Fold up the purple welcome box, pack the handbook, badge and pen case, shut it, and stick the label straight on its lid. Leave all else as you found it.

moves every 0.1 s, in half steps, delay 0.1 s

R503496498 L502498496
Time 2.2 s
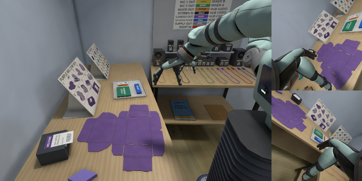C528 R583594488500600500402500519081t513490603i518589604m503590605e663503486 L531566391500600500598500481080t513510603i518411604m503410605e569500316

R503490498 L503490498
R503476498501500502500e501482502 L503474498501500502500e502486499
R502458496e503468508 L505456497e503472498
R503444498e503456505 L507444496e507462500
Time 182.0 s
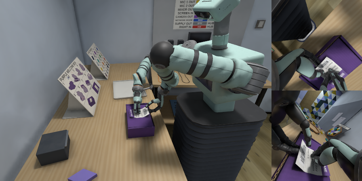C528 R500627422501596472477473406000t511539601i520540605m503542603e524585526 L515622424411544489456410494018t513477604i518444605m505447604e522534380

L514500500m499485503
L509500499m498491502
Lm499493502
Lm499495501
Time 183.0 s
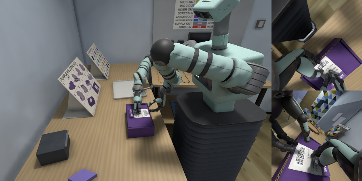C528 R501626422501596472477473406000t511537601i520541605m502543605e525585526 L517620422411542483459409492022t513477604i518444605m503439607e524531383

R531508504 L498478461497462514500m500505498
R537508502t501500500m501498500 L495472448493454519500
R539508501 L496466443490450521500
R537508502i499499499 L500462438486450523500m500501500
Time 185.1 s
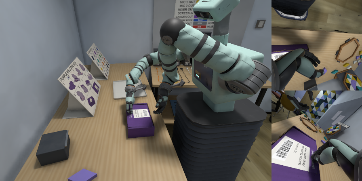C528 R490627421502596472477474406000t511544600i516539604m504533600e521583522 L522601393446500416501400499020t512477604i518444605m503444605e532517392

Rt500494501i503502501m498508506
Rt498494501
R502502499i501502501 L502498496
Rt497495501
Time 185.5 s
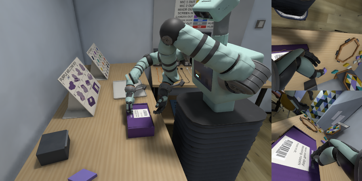C528 R490627421502596473477474406000t512542600i520539605m504533600e521582522 L522601393446500416501400499020t512477604i518444605m503444605e532517392

Ri501502501
Rt497494501
Rt496494500i501503501m497509506
R503492501i502503501 Lt500504500i500496500m500496500
R501450509t495487502i503510503m497516508 Lt500510500i500491500m500491500
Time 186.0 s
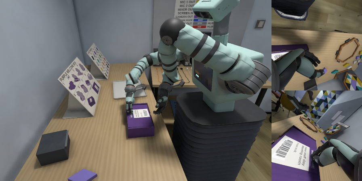C528 R490627421502596473477474406000t513541599i520539605m504532599e521583522 L522601392446500416501400499020t512477604i518444605m503444605e532517392

R498412525500504500500t495475503i503521504m496524508 L502498499t500512500i500489500m500488500
R497422562500508500500t495469502i503527504m496532508
R496448596500512500500t497474502i499522502m498525502
R494464611502514499500t501486500i498511500m501515499 Li500498500
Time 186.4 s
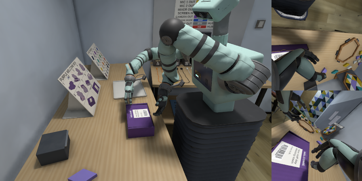C528 R488612431501596472473474408027t509518602i524560609m501557607e523574529 L522601392446500416501400499042t512488604i518434605m503433605e532517392

R493468614502514499500t502495501i498509499m502508499
R492468613500512500500t502499501i498505499m502503499
R493472600500512500500i498504498
R498482559t501501501i498500498
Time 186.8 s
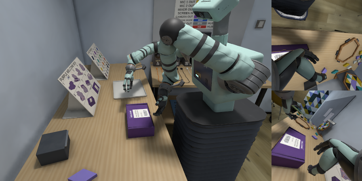C528 R486605459497596472462474411047t510510603i521571608m502568606e540563549 L522601393446500416501400499044t512489604i518433605m503432605e532517392

R500492519502502499500i498498499
Rt501501501i499498499m501500500
hold
Rt501500501
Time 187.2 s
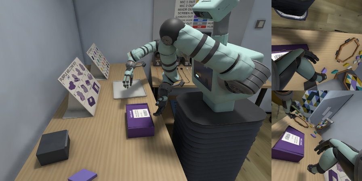C528 R486604461498596473461474412045t511510604i519569606m503568606e541562550 L522601392446500416501400499044t512489604i518433605m503432605e532517392

Rt502500501i499499499
hold
hold
hold
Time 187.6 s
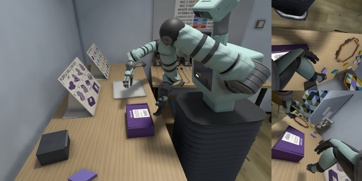C528 R486604461498596473461474412044t513510605i518567605m503568606e541562550 L522601393446500416501400499044t512489604i518433605m503432605e532517392

hold
hold
hold
hold
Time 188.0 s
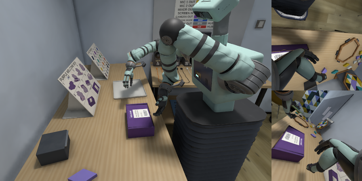C528 R486604461498596473461474412044t513511605i518567605m503568606e541562550 L522601392446500416501400499044t512489604i518433605m503432605e532517392

hold
hold
hold
hold
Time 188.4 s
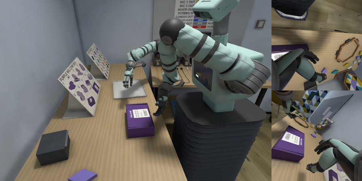C528 R486604461498596473461474412044t513511605i518567605m503568606e541562550 L522601392446500416501400499044t512489604i518433605m503432605e532517392

done
